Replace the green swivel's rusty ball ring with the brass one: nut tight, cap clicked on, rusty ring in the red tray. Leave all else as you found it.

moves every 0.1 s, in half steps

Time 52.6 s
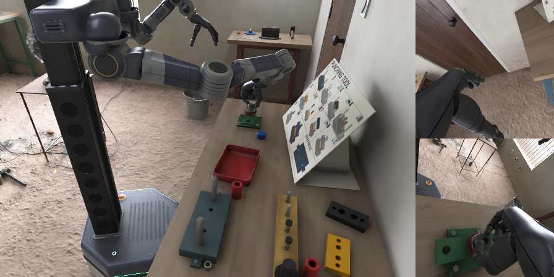C533 R545627512501600501434500576006t525533606i518562608m507544567r490541559l479540553e507573446 L496588598500600500401500484096t515512623i521394624m504394625r487393622l472396602e416584624

Rt492492500i499507499m500500506l500500502
Rt497496500i500504500r500500502l500500502
Rt499499500i500501500r500500502
Rr500500502
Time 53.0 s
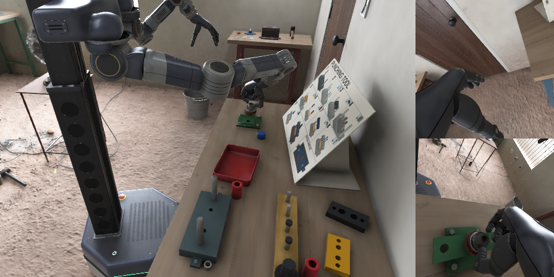C533 R546627512500600500435500576019t517524606i517570608m507544574r490541564l478539558e507573447 L496588599500600500401500484096t515512623i521394624m504394625r487393622l472396602e415584624

Rr500500502l500500502
hold
R498502499l501500501
R496504498
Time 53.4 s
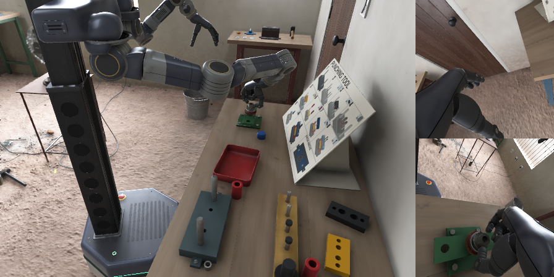C533 R546627512500600500435500576018t517524606i517570608m507544574r490541566l478539559e507573447 L496588599500600500401500484096t515512623i521394624m504394625r487393622l472396602e415584624

hold
R497500496
hold
hold
R498500499500498500500t501504500i500496500
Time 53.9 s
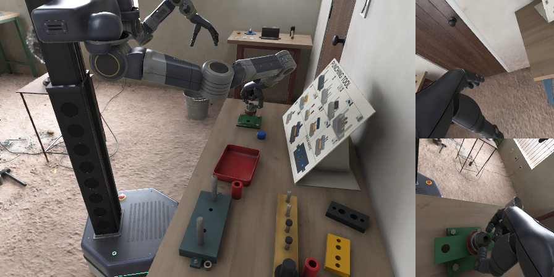C533 R546628512500600500435500576018t517524606i517570608m507544574r490541566l479539559e507573447 L496588599500600500401500484096t515512623i521394624m504394625r487393622l472396602e415584624

R498502499500494500500t501509500i501492500
Rt501504499i501496499m500500499r500500499
Rt500499500i500498500m500499500r500499500
Rt500498499i500498499
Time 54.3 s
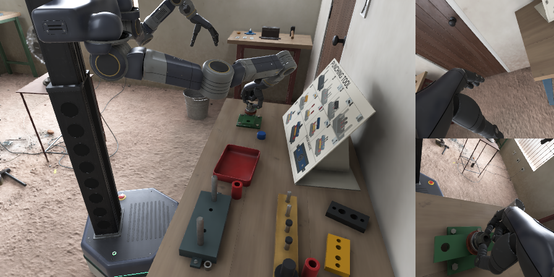C533 R546628512500600500433500574011t517528606i518565607m507543574r490540566l479539559e507573449 L496588599500600500401500484096t515512623i521394624m504394625r487393622l472396602e415584624

Rt500505498i501492497m500500498r500500498l500500498
Rt501512495i503487494m500500497r500500497
Rt501513494i503486493m500500497r500500497l501500497
R497498496500496500500t501514494i502485493m500500497r500500497
